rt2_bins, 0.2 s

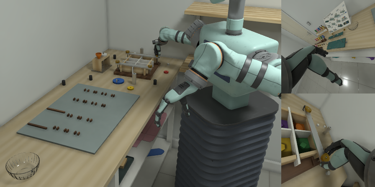R -54 -762 87, 0 1 -100, -17 -99 -1, 30, tips 12 18 104, 20 60 105, 5 61 105. L 483 315 361, 0 0 -100, -100 0 0, 81, tips 13 10 103, 18 -89 104, 3 -90 105. Base. Camera 877 921 828, -38 -79 -48, -91 42 2

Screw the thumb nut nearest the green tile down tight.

0 129 127 128 126 128 128 166 128 129 128 128 128 128 128 126 128 128 128 128 128 128 128 0 128 128 128 128 128 128 128 128 128 128 128 128
